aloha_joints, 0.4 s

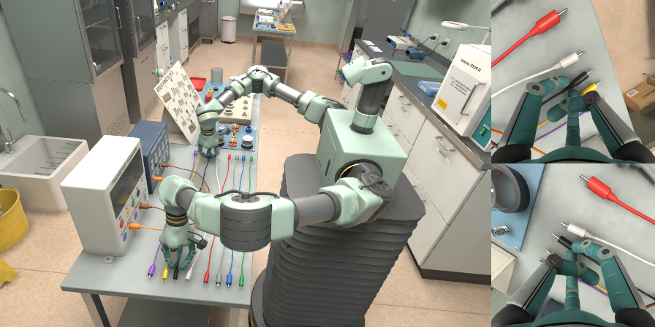R joints 103 38 -117 96 -121 100 115, 524 -290 868, 0 -26 -97, 1 97 -26, 13, tips 0 28 102, 8 1 144, -7 1 144. L joints 107 36 -123 95 -115 94 117, 529 286 868, 0 27 -96, 0 96 27, 24, tips 0 -29 103, 14 -8 147, -14 -8 146. Torso joints 307. Base. Camera 357 798 1614, 0 -82 -58, -100 -6 7
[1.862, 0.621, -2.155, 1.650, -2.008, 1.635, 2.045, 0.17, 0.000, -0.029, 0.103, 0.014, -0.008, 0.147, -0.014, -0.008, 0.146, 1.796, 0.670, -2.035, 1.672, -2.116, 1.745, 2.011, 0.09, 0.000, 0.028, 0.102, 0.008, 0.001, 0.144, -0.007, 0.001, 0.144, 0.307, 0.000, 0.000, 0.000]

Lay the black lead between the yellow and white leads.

[1.861, 0.622, -2.155, 1.647, -2.008, 1.634, 2.041, 0.17, 0.000, -0.029, 0.103, 0.013, -0.008, 0.147, -0.014, -0.008, 0.146, 1.795, 0.670, -2.035, 1.672, -2.116, 1.745, 2.011, 0.00, 0.000, 0.029, 0.102, -0.004, -0.001, 0.138, 0.004, -0.001, 0.138, 0.307, 0.000, 0.000, 0.000]
